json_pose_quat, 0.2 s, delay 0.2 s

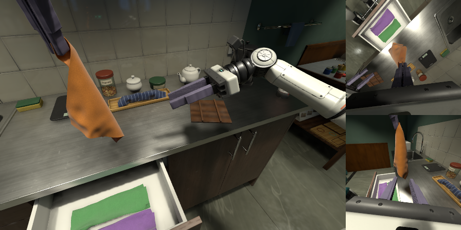R 505 -178 1122, 20 91 -36, 95 -27 -14, 44. L 523 53 1286, 32 -1 -95, 53 83 17, 2. Base. Head -22 38. Camera 150 -32 1365, 73 -30 -62, -37 -93 0
{"right": {"position": [0.505, -0.178, 1.122], "rotation": [0.386, -0.681, -0.466, -0.412], "gripper": 0.044}, "left": {"position": [0.523, 0.053, 1.286], "rotation": [0.159, 0.290, 0.943, 0.043], "gripper": 0.002}, "base": [0.000, 0.000, 0.000], "head": [-0.384, 0.663]}

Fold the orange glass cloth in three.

{"right": {"position": [0.496, -0.167, 1.085], "rotation": [0.402, -0.610, -0.481, -0.484]}, "left": {"position": [0.524, 0.055, 1.288], "rotation": [0.149, 0.274, 0.949, 0.043], "gripper": 0.004}, "head": [-0.382, 0.665]}
